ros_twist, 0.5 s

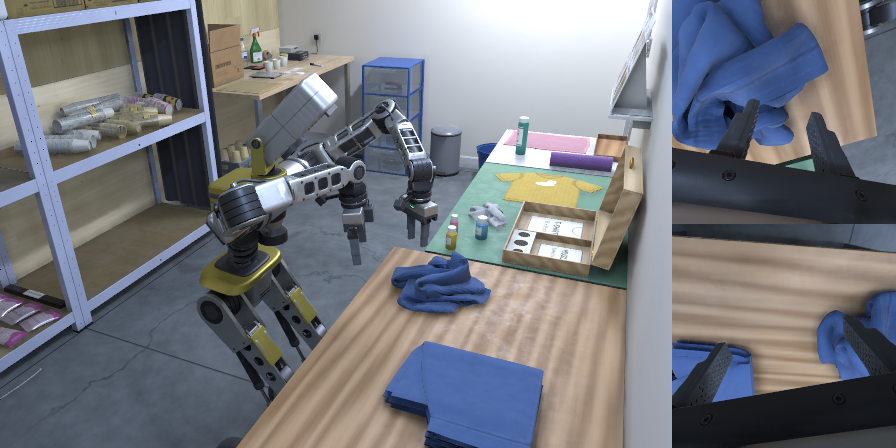R 381 -139 221, 10 2 -99, -29 96 -1, 110. L 453 113 142, 0 0 -100, -83 56 0, 48. Base. Camera 879 -1282 893, -40 81 -44, 90 43 -3

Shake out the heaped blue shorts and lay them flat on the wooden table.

right_twist: {linear: {x: 0.000, y: 0.000, z: 0.000}, angular: {x: 0.00, y: 0.00, z: 0.00}}
right_gripper: {position: 0.110}
left_twist: {linear: {x: -0.049, y: -0.006, z: -0.008}, angular: {x: 0.00, y: 0.00, z: 0.64}}
left_gripper: {position: 0.048}
cmd_vel: {linear: {x: 0.000, y: 0.000}, angular: {z: 0.000}}
